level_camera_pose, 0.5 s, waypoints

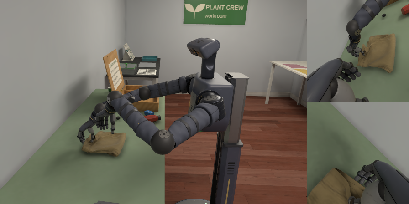R -395 731 1342, 7 100 1, -99 7 -8, 38, tips 15 21 124, 21 73 125, 4 73 126, -13 74 122, -28 76 109. L -217 546 1128, 0 100 0, 62 0 -79, 51, tips 15 -14 125, 21 -80 126, 4 -80 125, -12 -81 122, -28 -83 110. Base. Camera 1588, 1 33 94, 100 -2 0
R401683585507600501401507492038t500500500i500500500m500500500r500500500l500500500 L446636532500600500562500421051t500500500i500500500m500500500r500500500l500500500 B500500500

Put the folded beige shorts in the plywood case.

R398669592493600499401493490046t500495500i500504500m500504500r500504500l500505500 L446636532500600500562500421052
